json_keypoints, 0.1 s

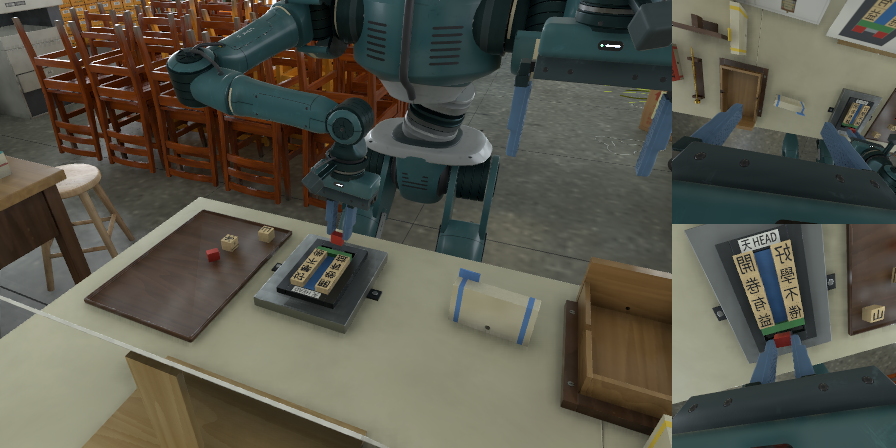R 346 -46 83, 0 -11 -99, -2 -99 11, 21. L 482 282 347, 0 0 -100, 0 -100 0, 110. Base. Camera 967 240 538, -76 -36 -54, -42 91 -2
{"right": {"points": [346.1, -33.7, 202.4, 346.6, -26.0, 81.0, 346.0, -66.6, 85.3]}, "left": {"points": [481.7, 281.8, 466.5, 481.6, 216.8, 346.5, 481.6, 346.8, 346.5]}, "base": [0.0, 0.0, 0.000]}

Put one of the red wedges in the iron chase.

{"right": {"points": [337.9, -15.1, 194.4, 338.3, -12.4, 73.5, 338.3, -43.0, 76.7]}, "left": {"points": [481.7, 281.7, 466.5, 481.6, 216.6, 346.5, 481.6, 346.6, 346.5]}}
